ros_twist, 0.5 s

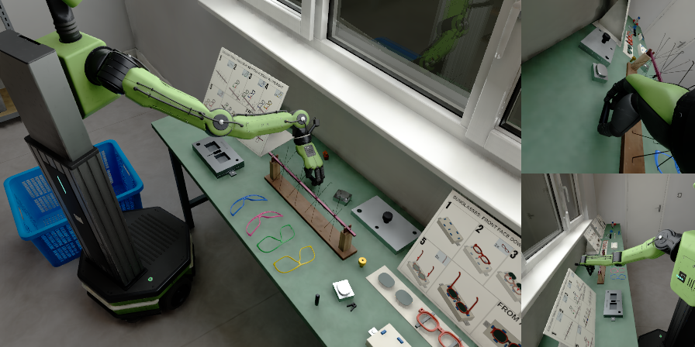R 402 -681 36, -4 2 -100, -45 -89 0, 42, tips 15 19 124, 25 80 125, 6 72 124, -10 43 56. Base. Camera -604 -1233 1151, 57 45 -69, 59 -81 -3

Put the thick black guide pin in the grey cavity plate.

twist: {linear: {x: 0.040, y: 0.028, z: 0.139}, angular: {x: -0.16, y: -0.01, z: 0.11}}
gripper: {position: 0.027}
thumb: {thumb_x: 0.000, thumb_y: 0.000, thumb_z: 0.000}
index: {index_x: 0.000, index_y: 0.000, index_z: 0.000}
middle: {middle_x: 0.000, middle_y: 0.000, middle_z: 0.000}
ring: {ring_x: 0.000, ring_y: 0.000, ring_z: 0.000}
cmd_vel: {linear: {x: 0.000, y: 0.000}, angular: {z: 0.000}}
